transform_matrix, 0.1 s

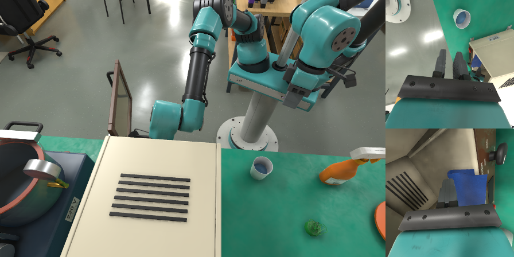R 899 -171 984, 64 13 -75, -74 -14 -66, 0. L 566 95 1156, 18 0 -98, 98 3 18, 19. Camera 1048 53 1587, -49 -28 -83, -51 86 0
right matrix: 0.191 -0.741 0.644 0.899 -0.982 -0.137 0.133 -0.171 -0.010 -0.658 -0.753 0.984; gripper: 0.000
left matrix: -0.025 0.983 0.181 0.566 1.000 0.025 0.000 0.095 -0.005 0.181 -0.984 1.156; gripper: 0.019

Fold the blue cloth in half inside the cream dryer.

right matrix: 0.208 -0.707 0.676 0.908 -0.978 -0.143 0.152 -0.167 -0.011 -0.692 -0.722 0.977
left matrix: -0.025 0.983 0.181 0.566 1.000 0.025 -0.001 0.095 -0.005 0.181 -0.984 1.156
